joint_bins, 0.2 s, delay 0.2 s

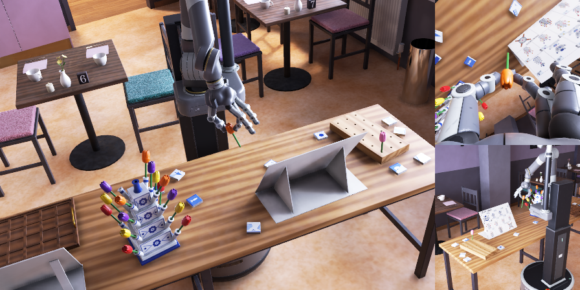R joints 23 -10 24 139 5 54 -88, 391 61 357, 9 17 -98, 48 86 20, 22, tips 0 -26 176, 30 94 177, 0 20 178, -30 94 176. Torso joints 817. Base. Camera 1730 -144 1296, -79 9 -60, 19 98 -10

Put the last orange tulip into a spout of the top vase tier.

138 135 111 118 127 134 110 13 128 128 128 128 128 128 128 128 128 128 128 128 128 128 128 128
